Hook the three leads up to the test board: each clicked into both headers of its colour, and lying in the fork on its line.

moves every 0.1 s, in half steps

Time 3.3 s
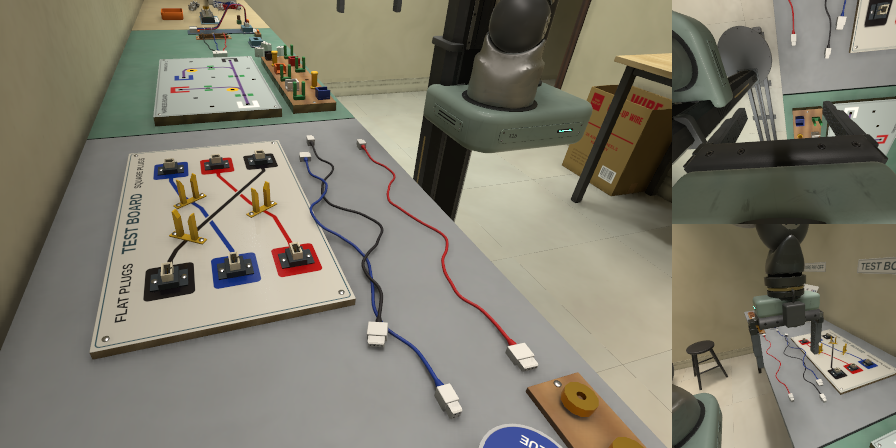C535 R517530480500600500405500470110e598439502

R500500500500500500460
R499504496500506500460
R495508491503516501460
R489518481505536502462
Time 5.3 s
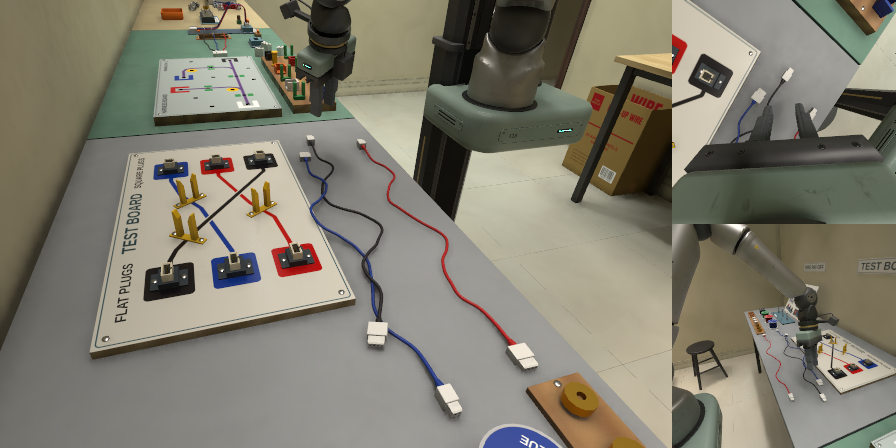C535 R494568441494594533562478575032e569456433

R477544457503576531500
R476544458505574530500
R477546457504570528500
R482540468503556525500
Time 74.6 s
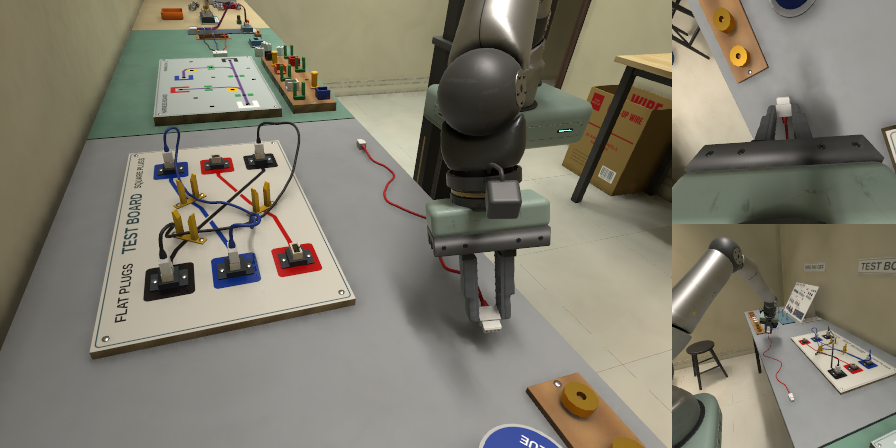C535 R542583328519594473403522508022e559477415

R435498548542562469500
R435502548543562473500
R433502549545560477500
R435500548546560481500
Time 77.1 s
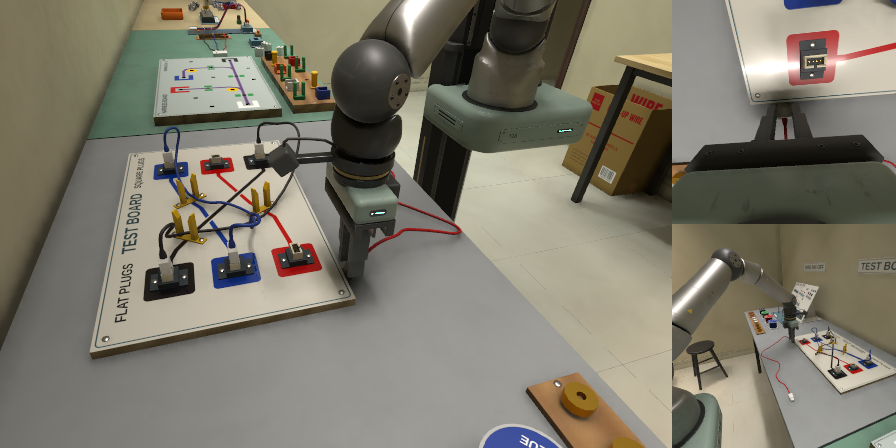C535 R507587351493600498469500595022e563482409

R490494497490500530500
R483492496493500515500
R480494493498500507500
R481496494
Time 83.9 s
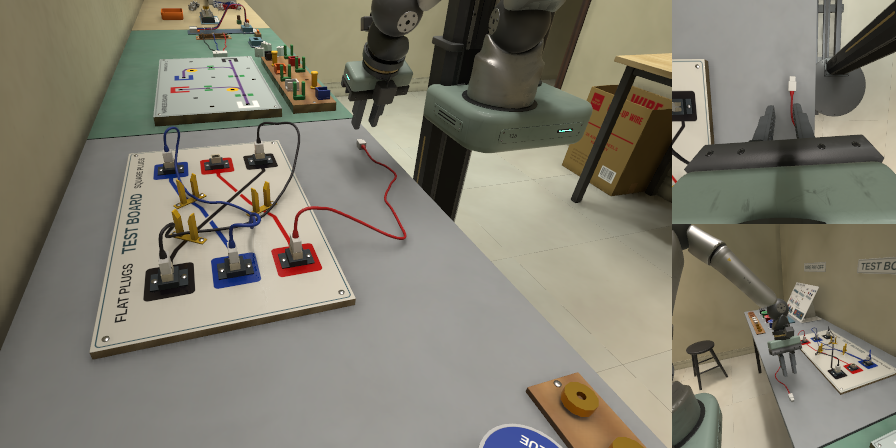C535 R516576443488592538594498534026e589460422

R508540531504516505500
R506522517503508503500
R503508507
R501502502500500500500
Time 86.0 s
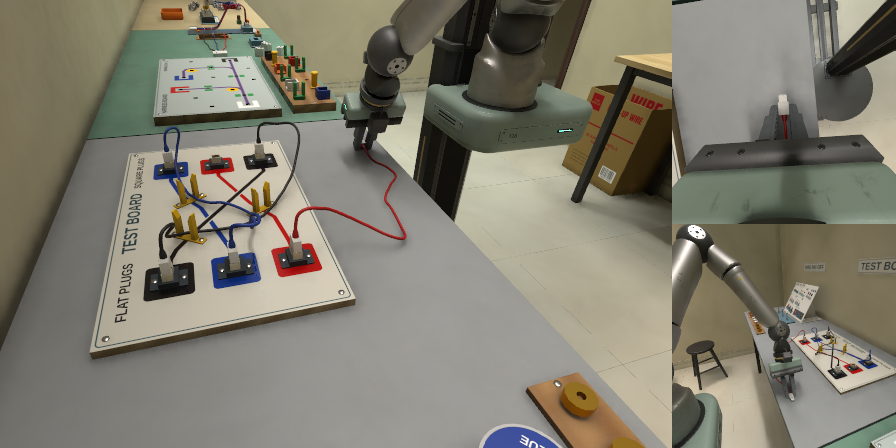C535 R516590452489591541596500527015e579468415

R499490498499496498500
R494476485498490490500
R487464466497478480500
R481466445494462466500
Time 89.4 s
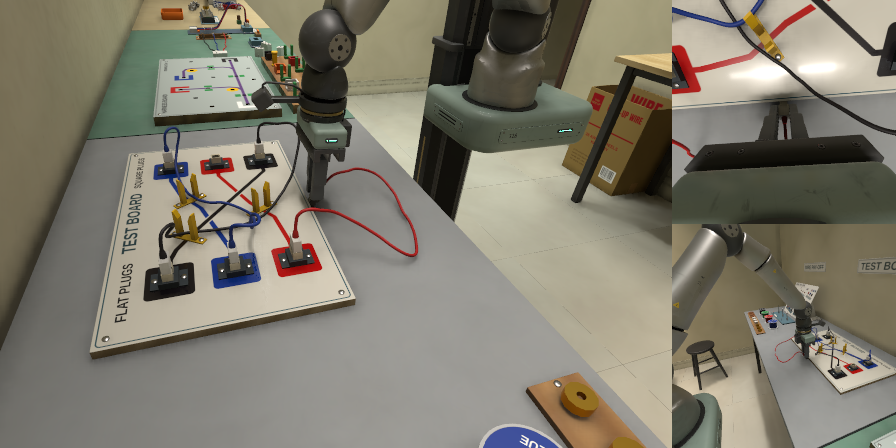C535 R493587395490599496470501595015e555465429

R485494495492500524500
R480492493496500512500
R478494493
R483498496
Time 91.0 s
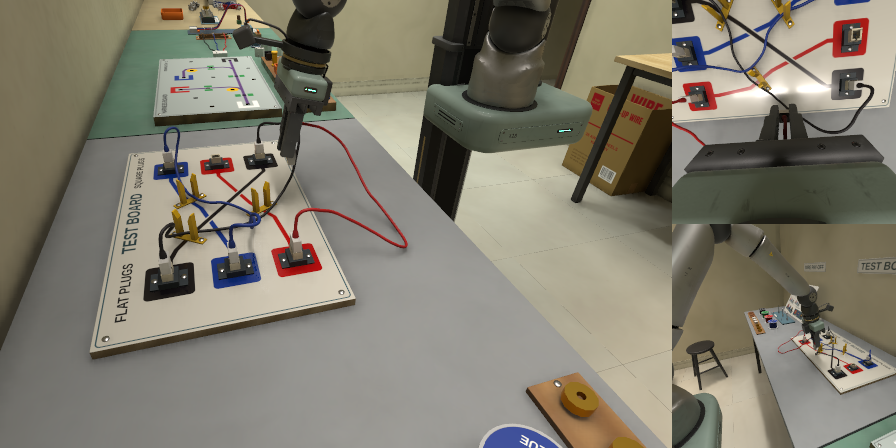C535 R479570400478597493470500595014e557459436

R415500547
R416500549
R414500549
R414502549500502500500
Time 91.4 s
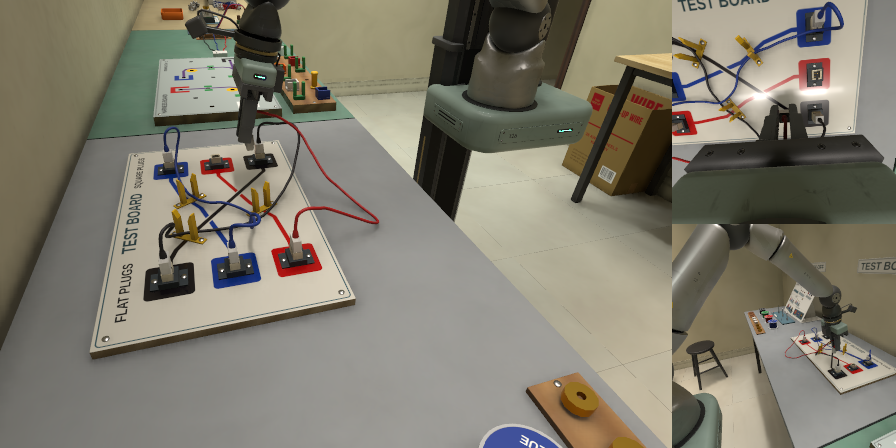C535 R461570411479598493470500595014e545463440

R421512545
R435522537500500500500
R454530526
R474532516
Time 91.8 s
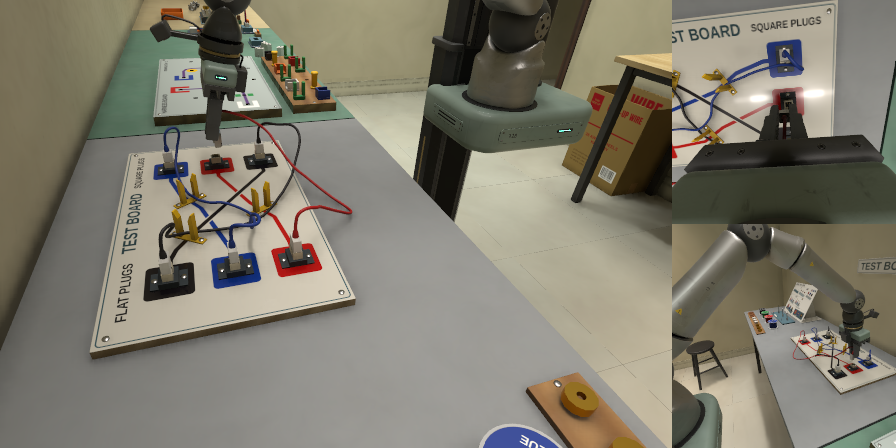C535 R446574420479598494470500595014e534471443

R489524506
R498512501
R502506499
hold
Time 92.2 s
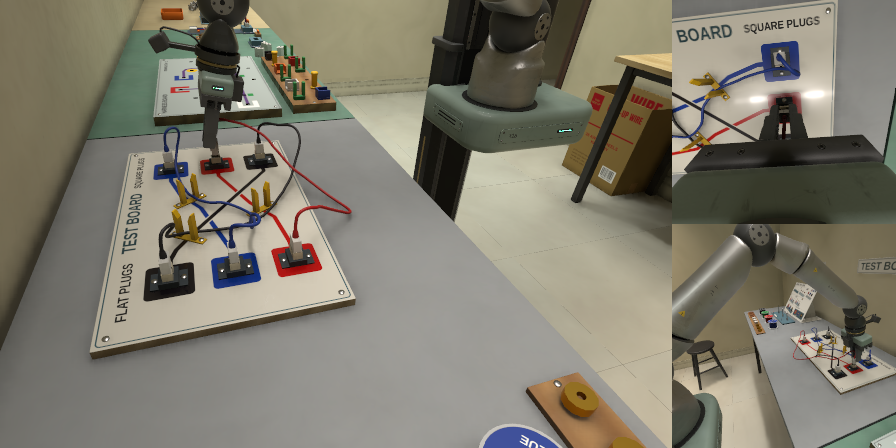C535 R445578420479598494470500595014e532473443

R500500500
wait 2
R500500500499500503500
R501500502500500506500
R503502501
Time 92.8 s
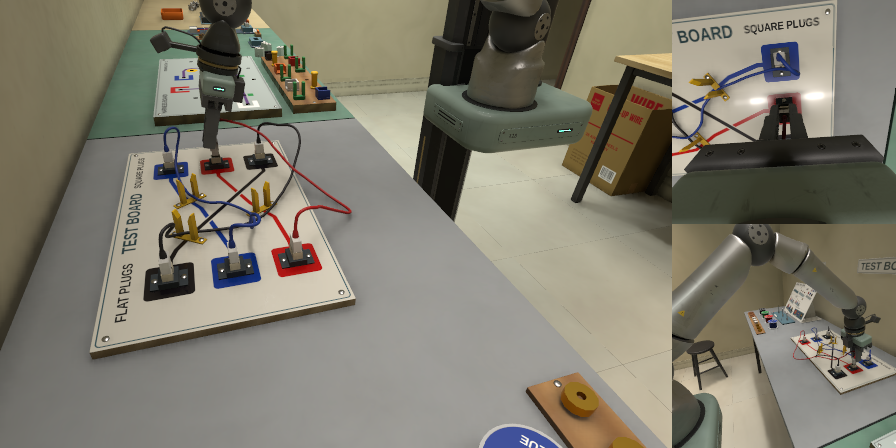C535 R445578421477597493470499595014e533472443

R500506500
R498510501
R500512500
R502518499
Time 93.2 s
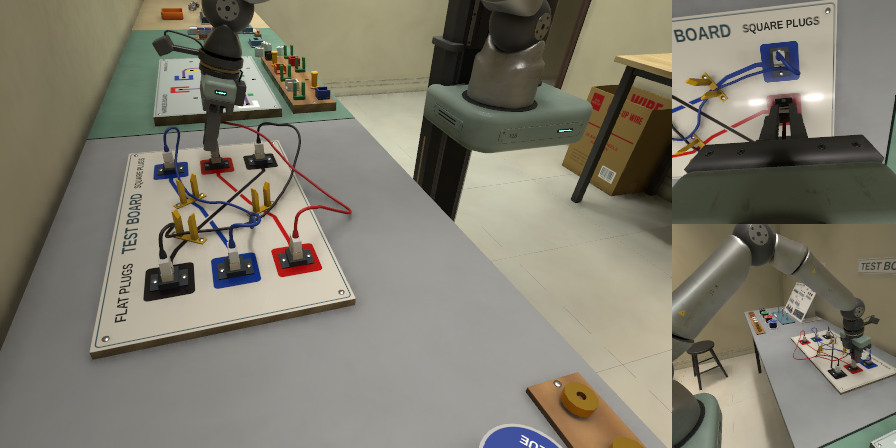C535 R445579421476597494470499595014e532473442

R503524501
R504530500
R505534502
hold
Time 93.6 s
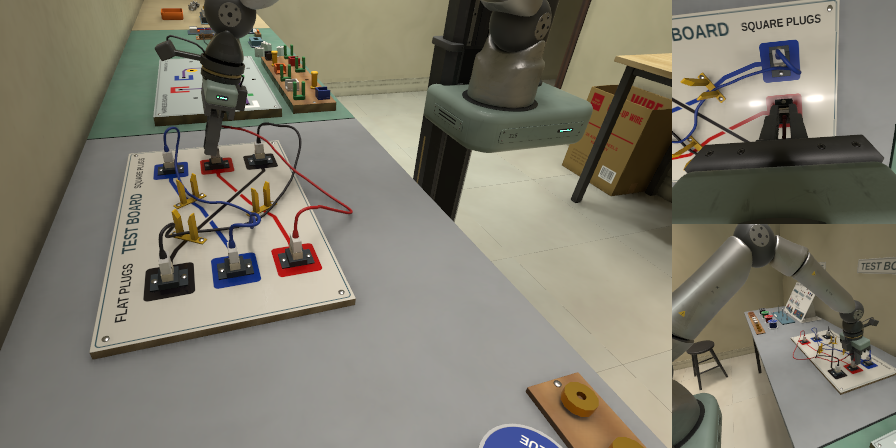C535 R445581421475597493470499595014e532473442

hold
R504518500501500497500
R503510501
R502504499
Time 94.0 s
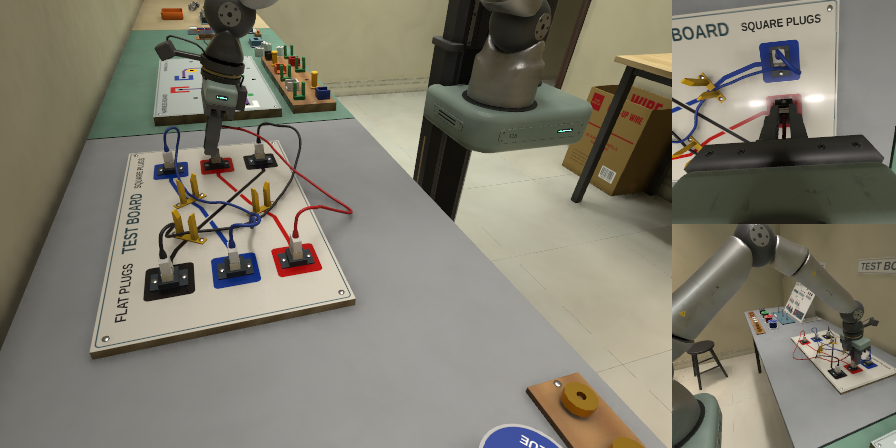C535 R445581421475597493470499595014e532473442

R500500500
hold
hold
hold
R500500500500500500512
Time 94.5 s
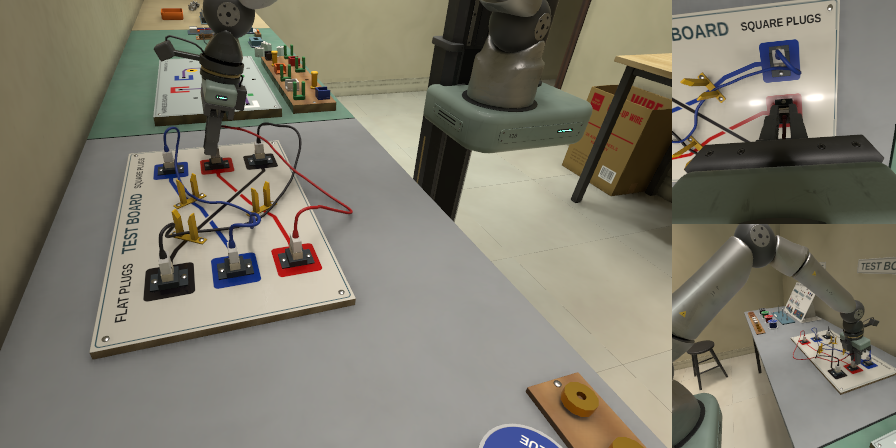C535 R445581421476597493470499595014e532473442

hold
hold
hold
R503492501
R507478502
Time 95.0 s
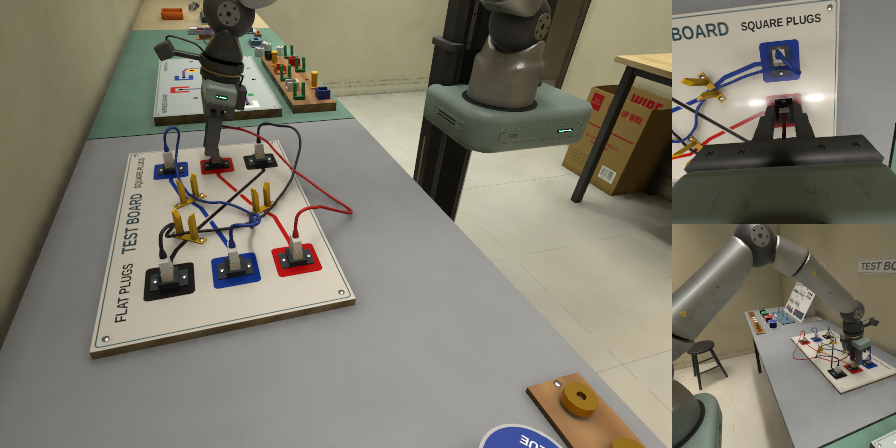C535 R445580421476597493470499595026e532473442

R513454501500502500500
R523430500500504500500
R543422490500514500500
R568434477502528499500
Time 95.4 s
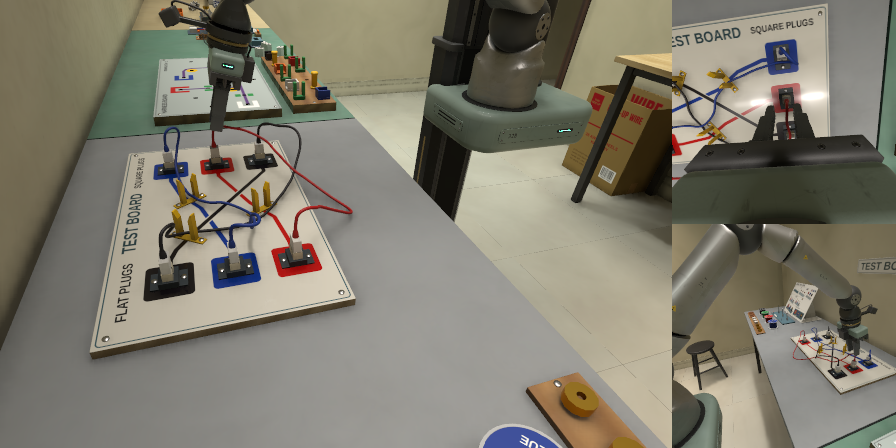C535 R451567420475597494475499597026e541465443

R590458462502540499500
R606480454501550502500
R614498451501554504500
R611508450502552506500
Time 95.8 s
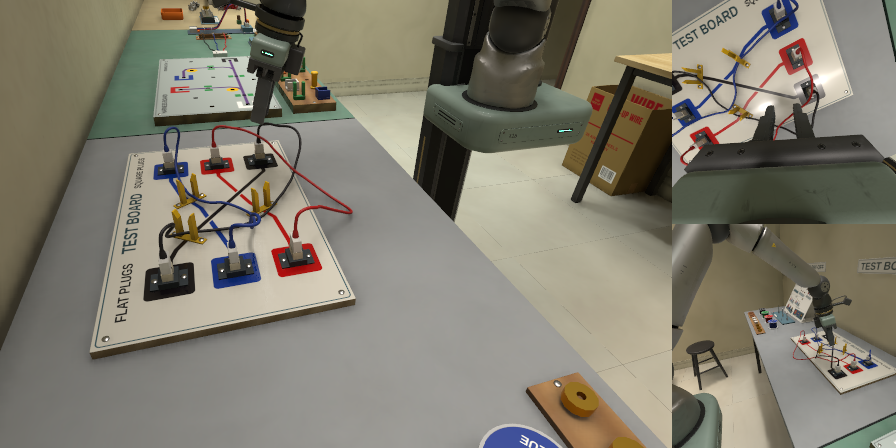C535 R473561410474596504510499599026e561458434

R599522456502546506500
R584544462502540506500
R570562469501534504500
R562572472500530504500
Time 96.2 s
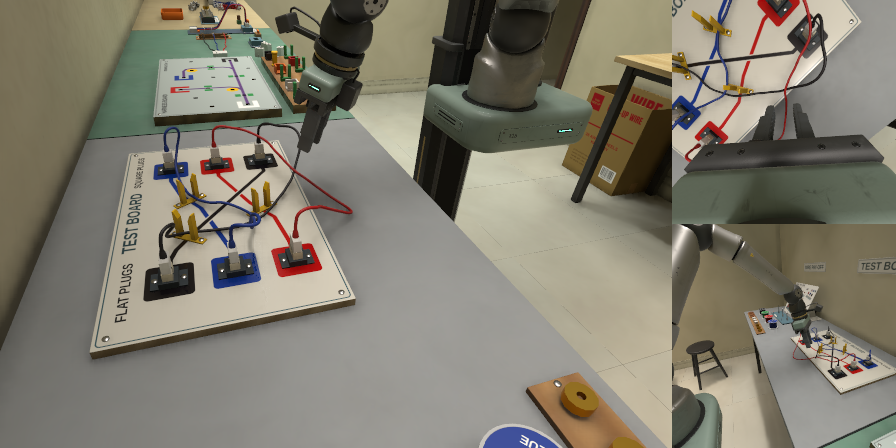C535 R492570402472595514540499592026e576461422

R550564479500522504500
R533546485499514503500
R517526494501508502500
R507510497500504500500
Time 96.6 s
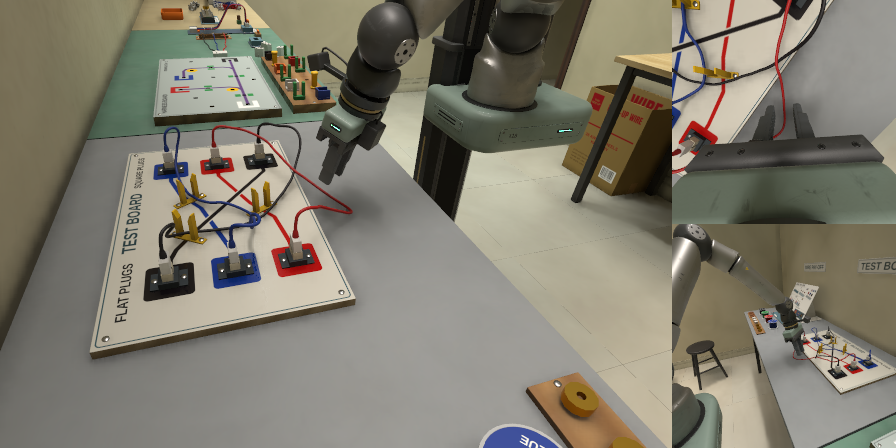C535 R500580399472594517551500586026e581467415

R503502497
hold
hold
hold
hold
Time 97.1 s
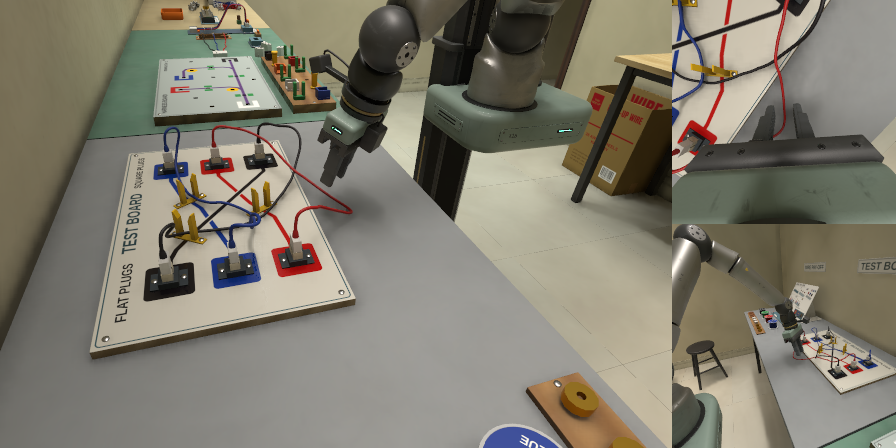C535 R500581398472594517552500586026e581467415

R496510501
R493520503
R489532506501498502500
R488538507
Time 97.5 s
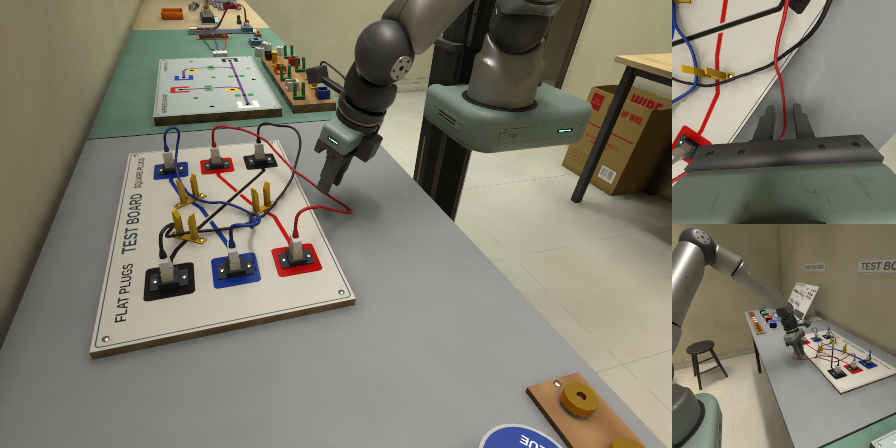C535 R498586399471594517551500586026e579470413

R489534506
R493522505
R497510503
hold
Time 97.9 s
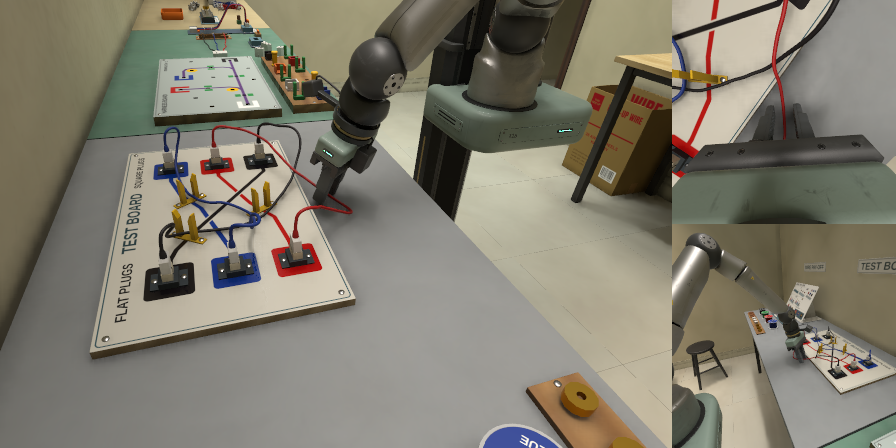C535 R497590400471594517551500586026e576473411

hold
R502500499500500500474
hold
hold
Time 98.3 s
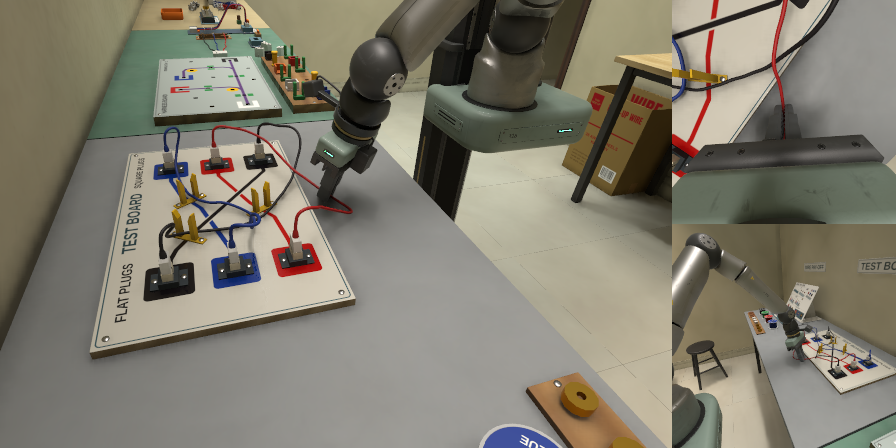C535 R497590400471594517551500586003e576473411

hold
R497496499
R493482494499502496500
R487462488496504495500
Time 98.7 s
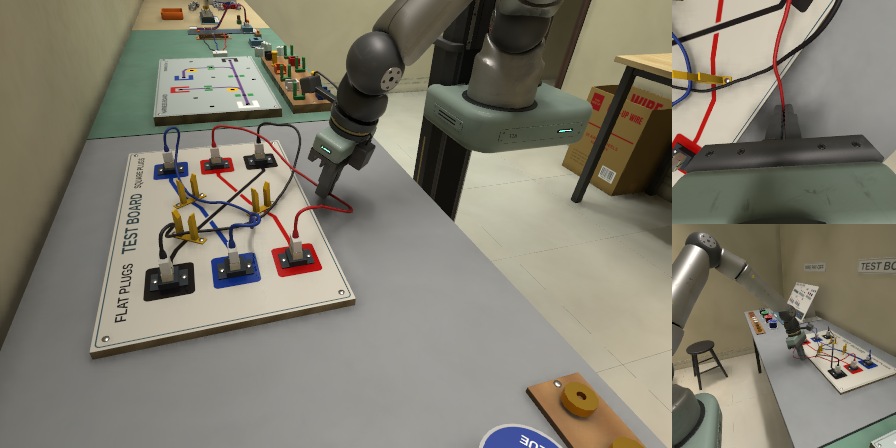C535 R496587399473595516552500585003e576472412

R478440482493504492500
R472428476492506490500
R463430471491508486500
R458442462489510483500
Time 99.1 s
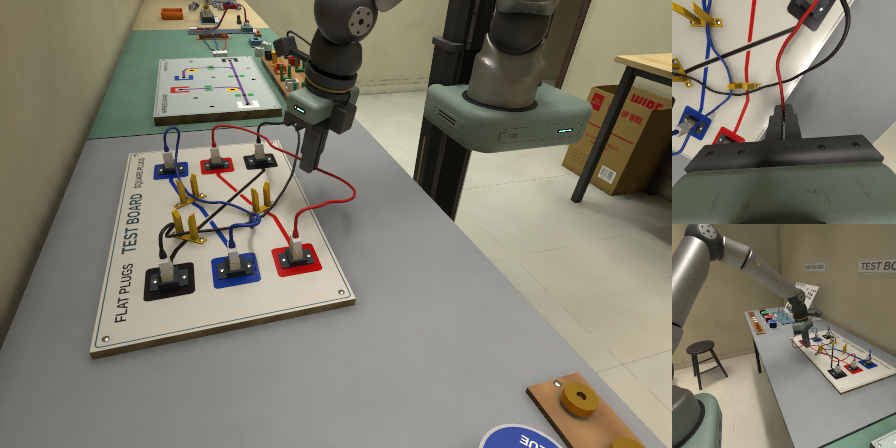C535 R489573393482598511556501583003e571467418

R446468452485512478500
R439496446483514477500
R448520453486512480500
R465534468488508485500
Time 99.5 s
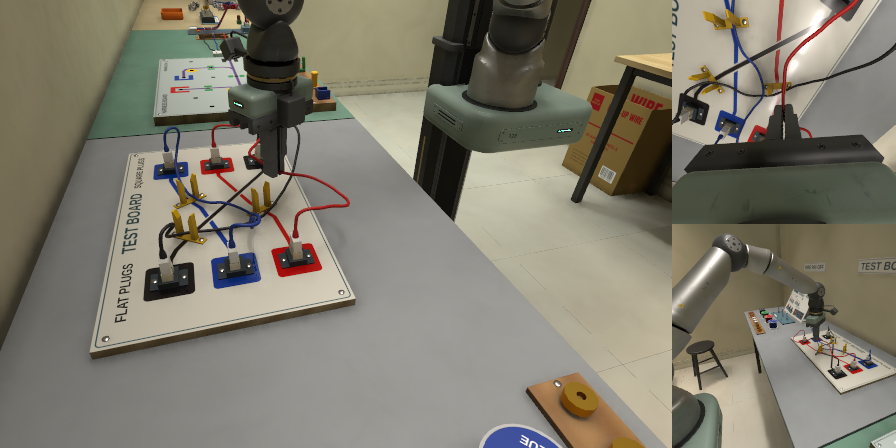C535 R478573383498600502564500577003e555475418

R483540483
R493540494
R501544497500500500500
R500546500
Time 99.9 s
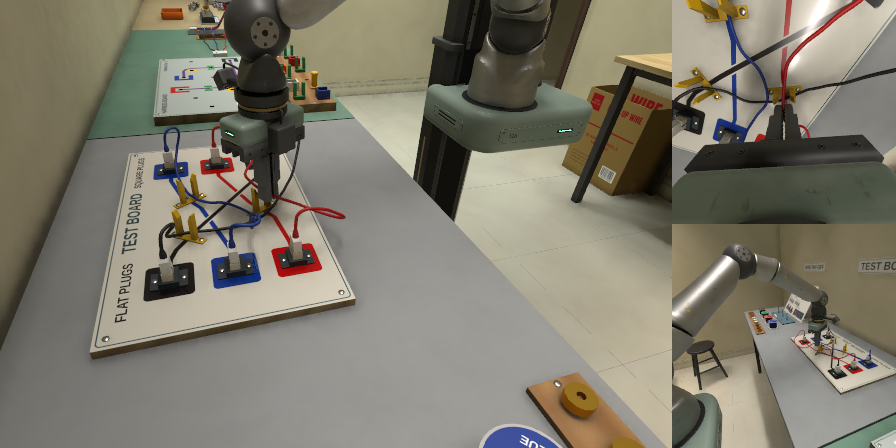C535 R476582382500600500565500576003e550481416

R498538501
R500528500
R500516500
hold
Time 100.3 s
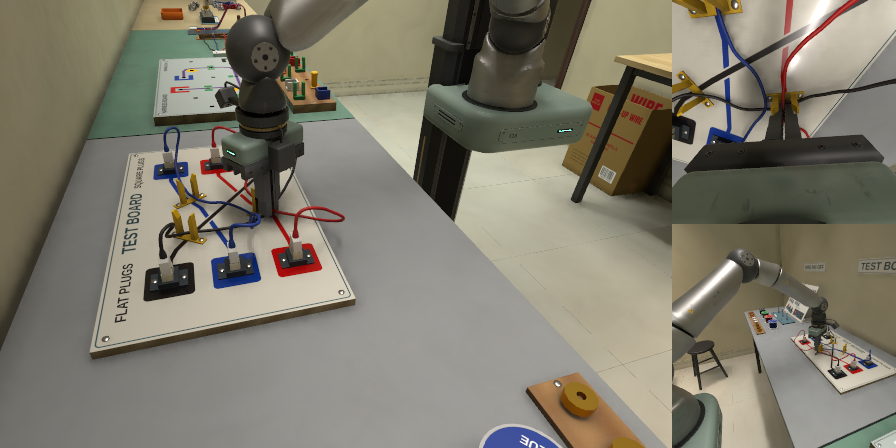C535 R476587382500600500565500576003e548485415

hold
hold
R501500502500500500529
hold
R500500500
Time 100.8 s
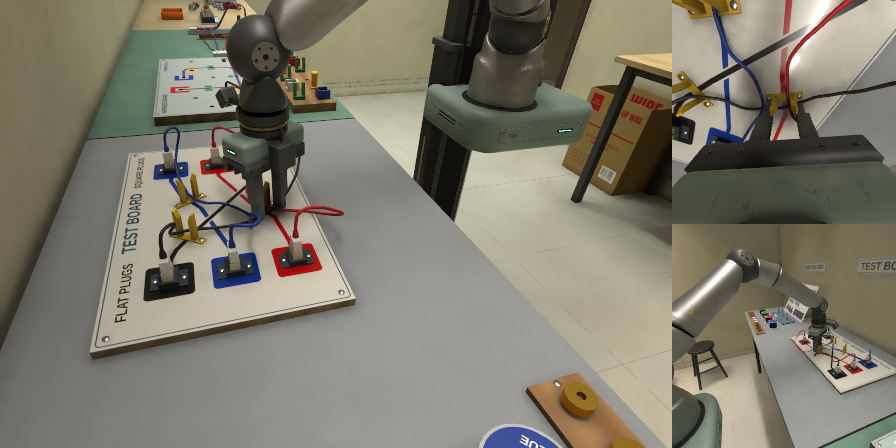C535 R476587382500600500565500576032e548484415

hold
R500492500
R500480500
R500458500
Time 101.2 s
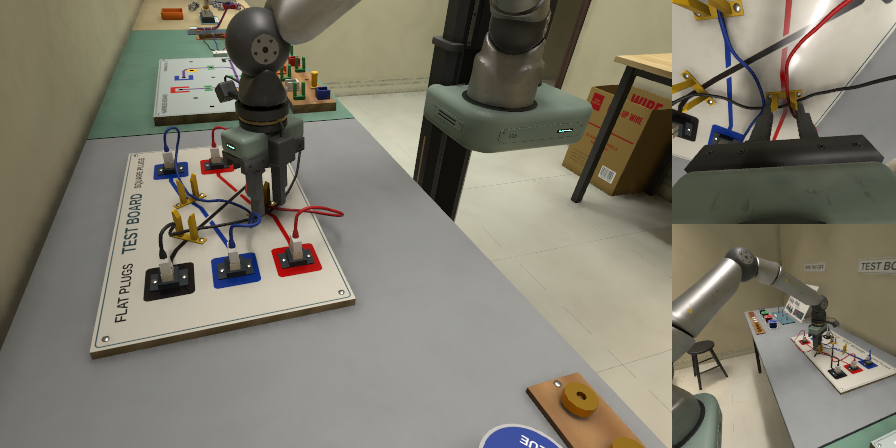C535 R476584382500600500565500576032e549483416

R500432500
R507410502500492504500
R515400505498478511500
R529406508497460520500
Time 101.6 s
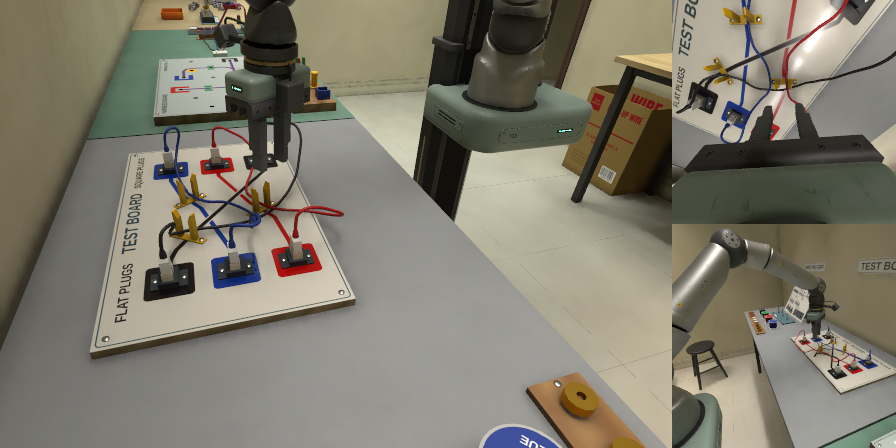C535 R479564383494600498555505583032e555473420

R539422513498446529500
R546438515501436536500
R549452518506430538500
R549460518510432539500
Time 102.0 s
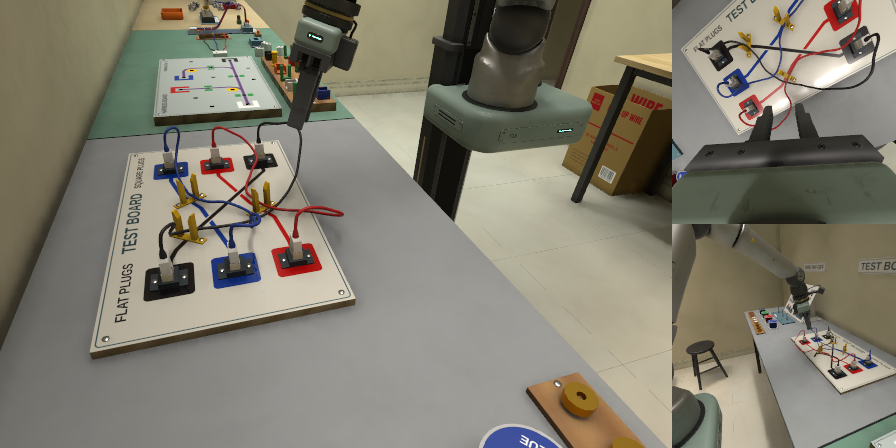C535 R489552386470595491506511599032e572455432

R548466514513436540500
R540472510511448534500
R527482509509466524500
R513490506507482512500
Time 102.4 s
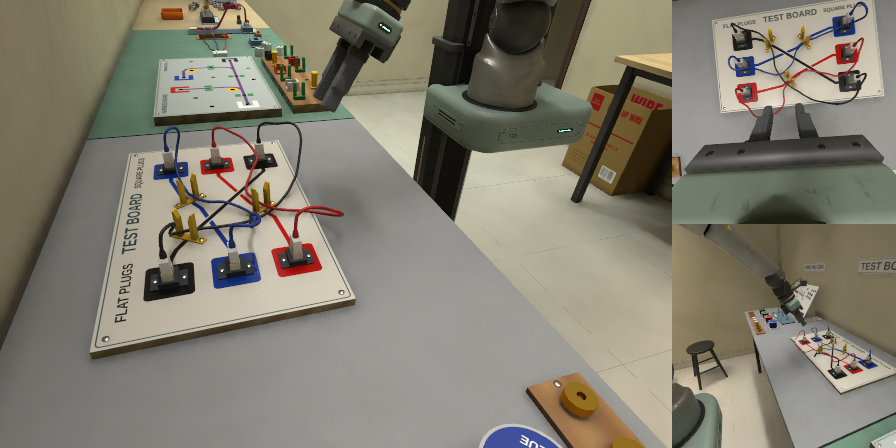C535 R497546388453587485471501596032e584447443

hold
hold
hold
hold
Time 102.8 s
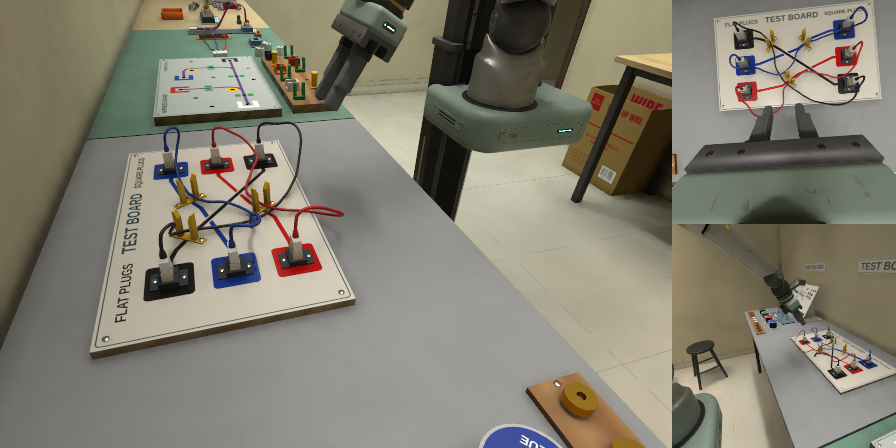C535 R497546388453587485469500595032e585446444

hold
hold
hold
hold
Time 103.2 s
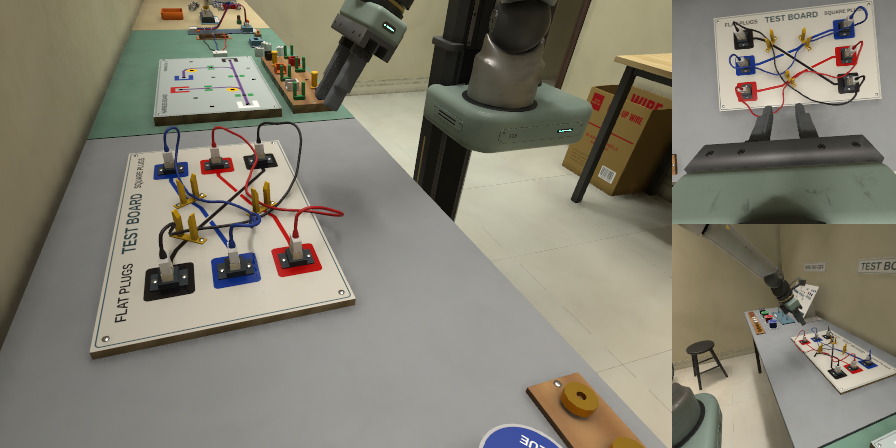C535 R497546388453587485470500595032e585446443

hold
hold
hold
hold
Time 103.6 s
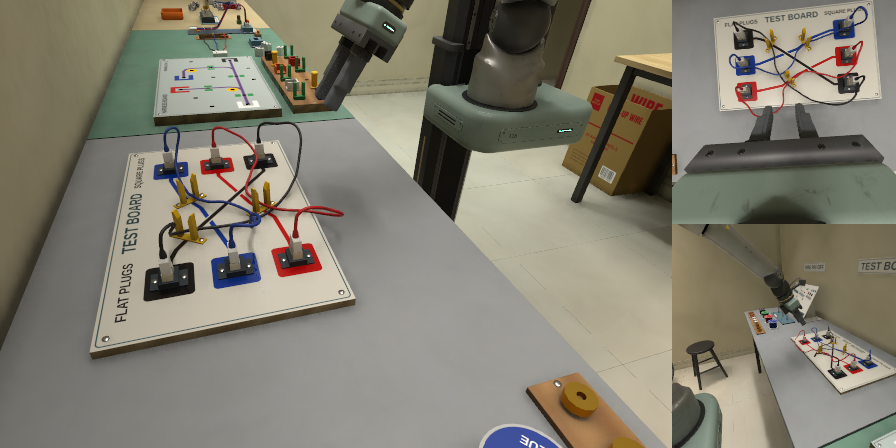C535 R497546388453587485470500595032e585446443

done
